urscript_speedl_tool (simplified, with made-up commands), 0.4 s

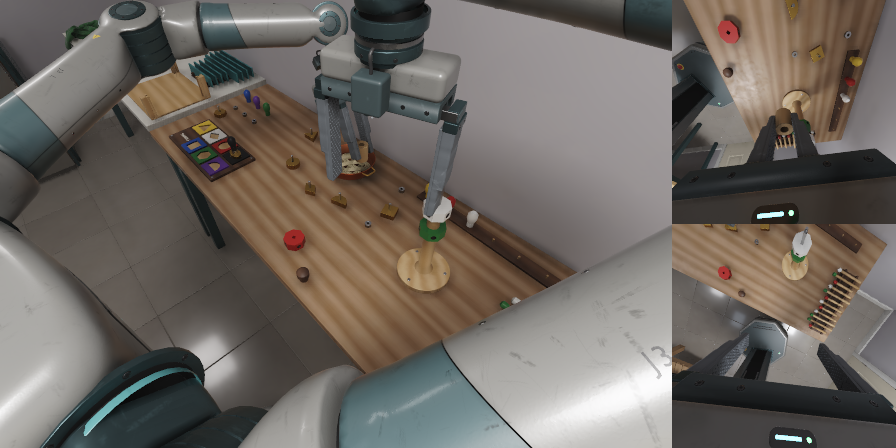R 42 305 345, 0 100 0, 85 0 -53, 128. L 34 479 660, 24 93 -29, 76 1 65, 27. Base. Camera 803, -4 74 67, 100 5 0

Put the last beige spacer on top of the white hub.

right: speedl(in_tool([0.000, 0.001, 0.000, 0.00, 0.00, 0.00]), a=5)
right: rq_move(0)
left: speedl(in_tool([-0.265, 0.068, -0.024, 0.00, 0.00, 0.00]), a=5)
left: rq_move(221)
set_base([0.000, 0.000, 0.000])
